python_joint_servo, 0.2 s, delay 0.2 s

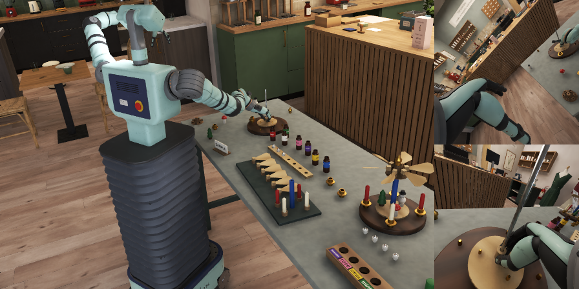R joints 52 13 -39 49 25 -103 167, 628 -216 52, 46 -3 -89, 2 -100 5, 10, tips 12 25 104, 17 49 105, 4 46 105. L joints -31 136 34 81 160 -61 -5, 502 379 453, 0 0 -100, -91 42 0, 81, tips 13 10 103, 18 -89 104, 3 -90 105. Torso joints 317. Base. Camera -1058 -1270 928, 68 58 -45, 60 -79 -10
right.servo_j([0.910, 0.221, -0.681, 0.847, 0.434, -1.793, 2.907])
right.gripper.move(0.010)
right.move_thumb(0.012, 0.025, 0.104)
right.move_index(0.017, 0.049, 0.105)
right.move_middle(0.004, 0.046, 0.105)
left.servo_j([-0.549, 2.366, 0.600, 1.419, 2.784, -1.070, -0.086])
left.gripper.move(0.081)
left.move_thumb(0.013, 0.010, 0.103)
left.move_index(0.018, -0.089, 0.104)
left.move_middle(0.003, -0.090, 0.105)
torso.move(0.317)
base.move(0.000, 0.000, 0.000)

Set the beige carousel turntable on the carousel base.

right.servo_j([0.919, 0.213, -0.688, 0.814, 0.428, -1.769, 2.905])
right.gripper.move(0.000)
right.move_thumb(0.013, 0.028, 0.103)
right.move_index(0.018, 0.047, 0.104)
right.move_middle(0.004, 0.045, 0.105)
left.servo_j([-0.553, 2.369, 0.601, 1.415, 2.787, -1.070, -0.088])
